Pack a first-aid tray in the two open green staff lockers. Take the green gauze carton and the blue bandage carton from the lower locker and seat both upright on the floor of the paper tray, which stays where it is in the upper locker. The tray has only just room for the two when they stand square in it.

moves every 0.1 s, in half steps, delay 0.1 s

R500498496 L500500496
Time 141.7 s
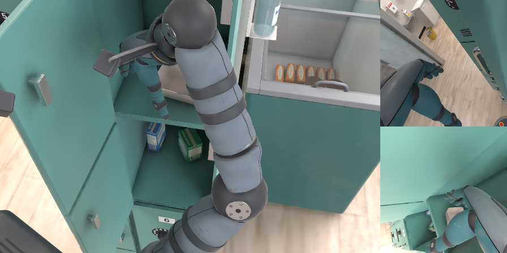C553 R484621362500600500443500582096t515488623i521606624m504606625r487607622l472604602e520629318 L423621323500600500557500418096t515512623i521394624m504394625r487393622l472396602e404617265

Rm500498500
Ri498500500m500481499r500489501l500498501
Ri496500500m500456485r500458494l502476507
Ri495500500m502446462r502437467l506446496
Rm502461457r503451448l507440468
Ri498500500m502484470l505463455
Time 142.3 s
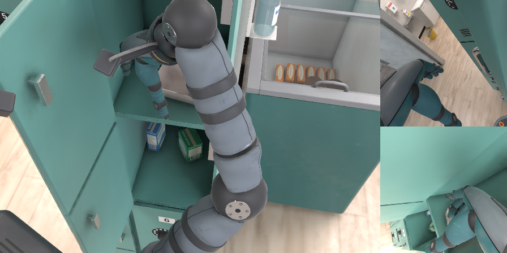C553 R484621362500600500443500582073t515488623i516604624m505548590r489542589l477548596e520628318 L423621323500600500557500418096t515512623i521394624m504394625r487393622l472396602e404617265

Rl501490466
Rm500499494
Ri500499500m500500496r500501495l500501494
R496510498504492497500t500505501i500496501m500500497
R496524500505478494500i500496501
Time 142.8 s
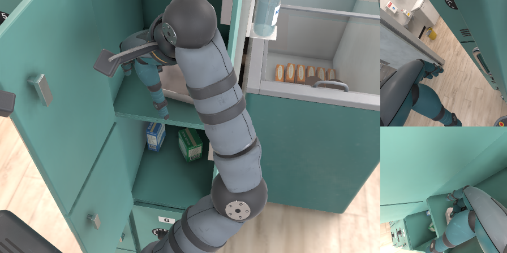C553 R484622362501600501441500581069t515489623i515603624m506544575r490540567l478539560e521629318 L423621323500600500557500418096t515512623i521394624m504394625r487393622l472396602e404617265

R494540504507462490500
R491552505511450487500
R491566505512442484500
R491578505516438481500
R492588503519434480500
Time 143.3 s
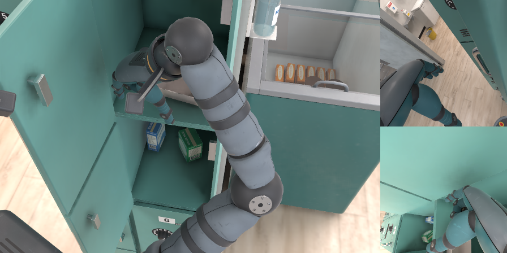C553 R482639365512598514411504544065t515493624i515601625m506544574r490540566l479539560e531641326 L423621323500600500557500418096t515512623i521394624m504394625r487393622l472396602e404617265

R495596502519434480500
R496606505522438482500
R497616507527440482500
R498620513530448479500
R499620520535460479500
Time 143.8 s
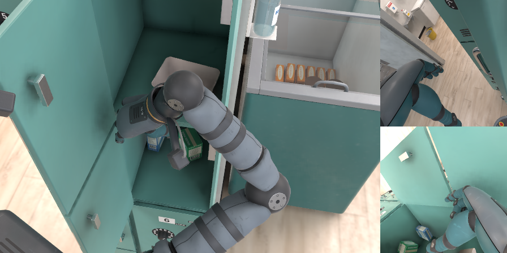C553 R482669369514588545402520491065t515493624i515601625m506544574r490540566l479539560e539667339 L423621323500600500557500418096t515512623i521394624m504394625r487393622l472396602e404617265

R502616532536480482500
R507612546533500487500e466650537
R511608554529524496500e472642502
R519604561522546504500e490620466
R523590558514558516500e504586446
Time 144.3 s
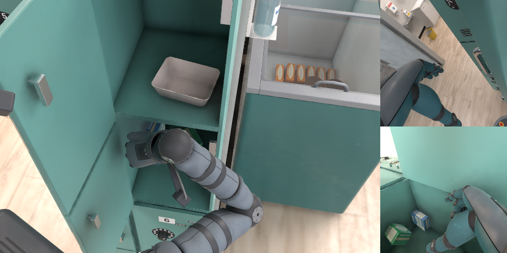C553 R485700385527570566405530507065t515493624i515601625m506544574r490540566l479539560e533706343 L423621323500600500557500418096t515512623i521394624m504394625r487393622l472396602e404617265

R526574552506562525500e507560448
R527562549499564530500e500544464
R526556546495564533500
R526550544493562532500
R526546537490560529500
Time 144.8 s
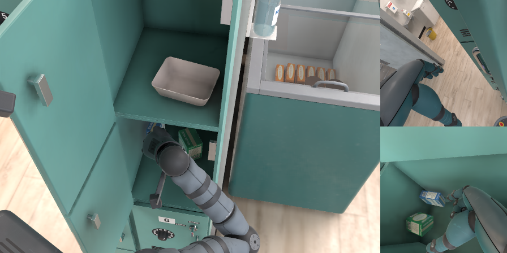C553 R493718398540580544421506561065t515493624i515601625m506544574r490540566l479539560e532719334 L423621323500600500557500418096t515512623i521394624m504394625r487393622l472396602e404618265

R525540532491554527500
R523534527491548522500
R519528520494542517500
R514524516496536513500
R510520512495528511500
